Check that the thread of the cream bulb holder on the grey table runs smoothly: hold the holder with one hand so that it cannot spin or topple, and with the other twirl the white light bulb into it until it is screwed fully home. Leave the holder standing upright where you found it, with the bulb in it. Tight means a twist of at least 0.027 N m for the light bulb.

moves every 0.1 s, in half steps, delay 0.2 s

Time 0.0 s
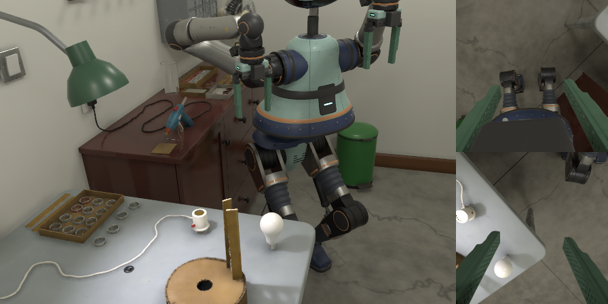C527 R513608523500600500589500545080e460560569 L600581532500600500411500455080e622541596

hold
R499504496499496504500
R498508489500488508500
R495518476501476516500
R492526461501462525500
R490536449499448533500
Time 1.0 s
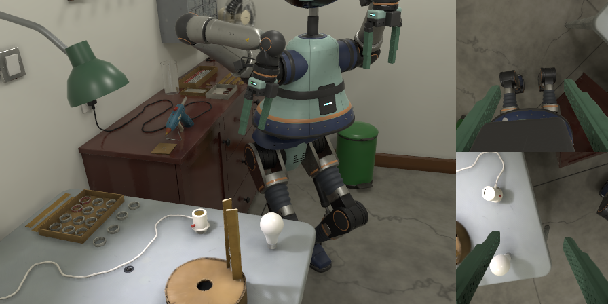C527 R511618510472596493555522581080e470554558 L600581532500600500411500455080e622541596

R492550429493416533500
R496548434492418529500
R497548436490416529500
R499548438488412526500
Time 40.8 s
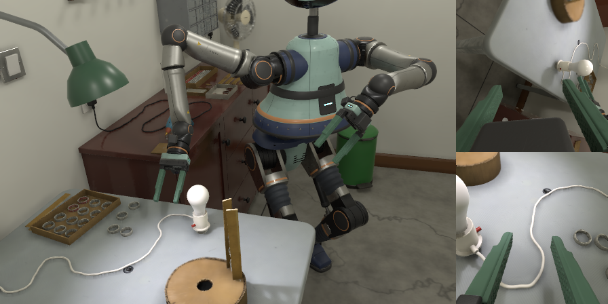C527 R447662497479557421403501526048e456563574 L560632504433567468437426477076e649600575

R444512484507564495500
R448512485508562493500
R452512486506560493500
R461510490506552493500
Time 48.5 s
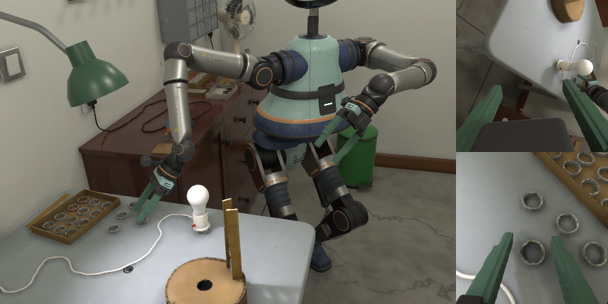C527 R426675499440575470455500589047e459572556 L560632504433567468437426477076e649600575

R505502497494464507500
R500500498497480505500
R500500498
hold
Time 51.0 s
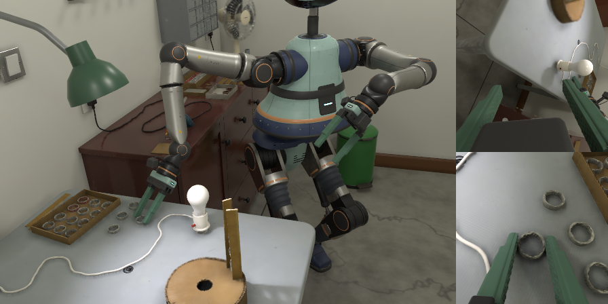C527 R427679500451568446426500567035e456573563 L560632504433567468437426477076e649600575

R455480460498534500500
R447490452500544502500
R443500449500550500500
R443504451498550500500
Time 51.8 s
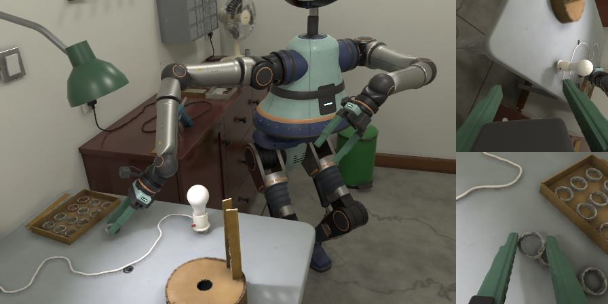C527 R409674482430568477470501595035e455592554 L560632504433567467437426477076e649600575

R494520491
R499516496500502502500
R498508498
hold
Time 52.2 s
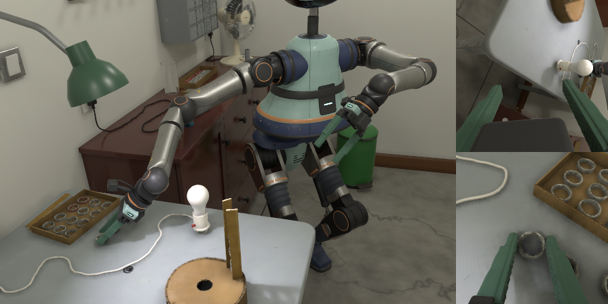C527 R404678478428569490486500599035e459614551 L560632504433567468437426477076e649600575

hold
R500502498500500500512
hold
hold
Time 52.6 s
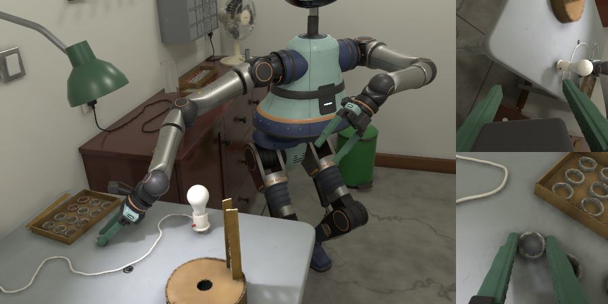C527 R403679478427568490487500599035e460615550 L560632504433567468437426477076e649600575

R500502500
R500494500500498500500
R502482500500496500500
R505460503500490500500
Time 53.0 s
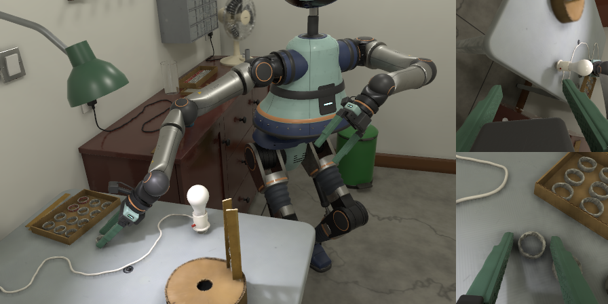C527 R403679478427568490487500599047e460615550 L560632504433567468437426477076e649600575

R511442508500482500500
R521438517500472500500e486352519
R530448531500464500500e504342521
R533456546500460500500e518352530
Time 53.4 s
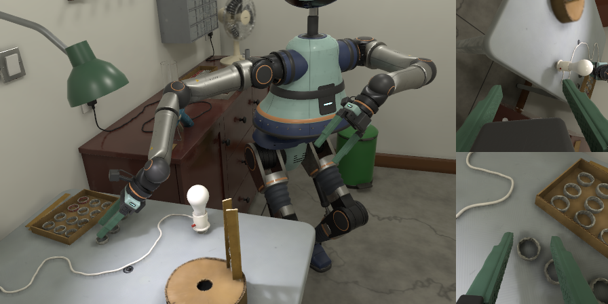C527 R405670480428567482476500597047e456602553 L560632504433567468437426477076e649600575

R536460551500458498500
R536462551502458498500
R530470541502466498500
R519482526500478498500
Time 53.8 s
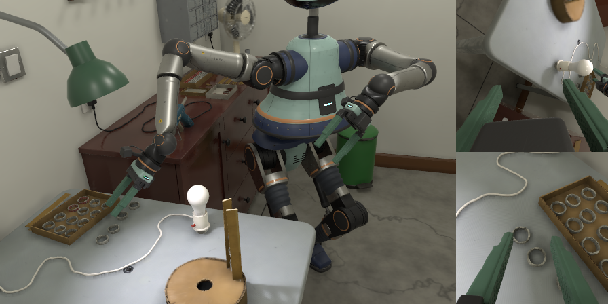C527 R413661490436567462449500586047e458571559 L560632504433567468437426477076e649600575

R510492512500488498500
hold
hold
hold
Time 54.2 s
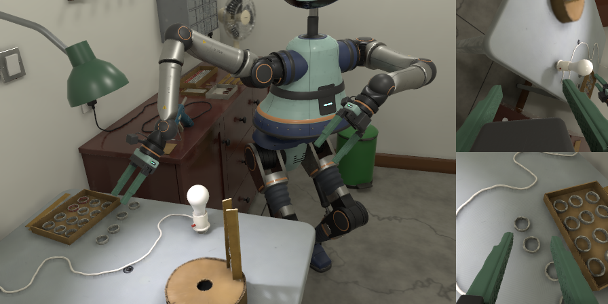C527 R417657495443568454437500578047e460561567 L560632504433567468437426477076e649600575

hold
hold
hold
hold
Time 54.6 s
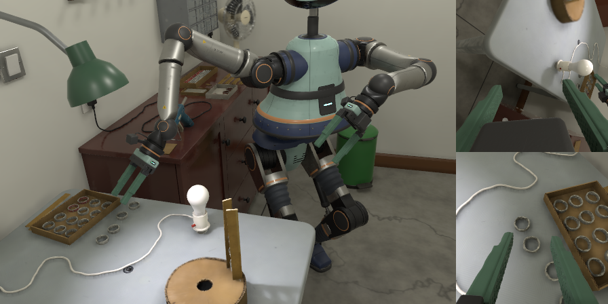C527 R416657495443568454437500578047e460561567 L560632504433567468437426477076e649600575

hold
hold
hold
hold
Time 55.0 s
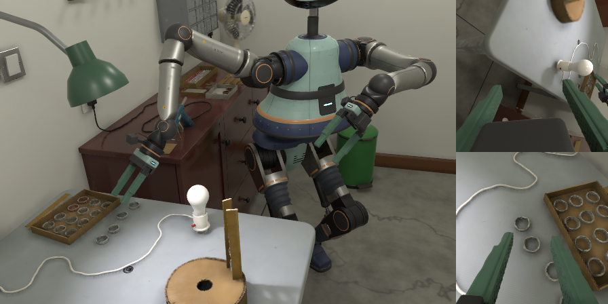C527 R416657495443568454437500578047e460561567 L560632504433567468437426477076e649600575

done
